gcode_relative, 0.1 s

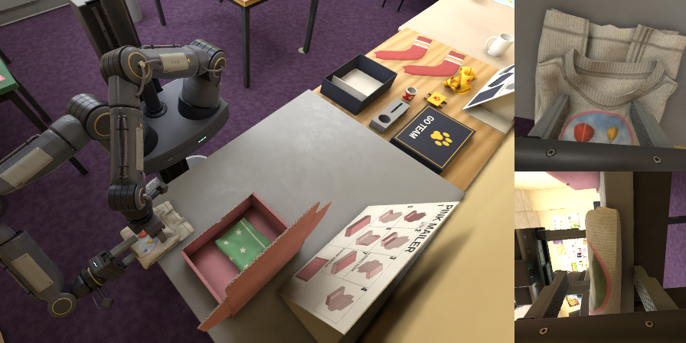R 354 -324 13, -1 100 0, 0 0 -100, 75. L 355 -261 23, 0 0 -100, 99 12 0, 70. Base. Camera 789 -251 832, -39 39 -83, 68 73 2

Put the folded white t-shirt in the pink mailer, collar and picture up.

T2 G91 G1 X0.0 Y0.0 Z0.0 A0.0 B0.0 C0.0 S69.7
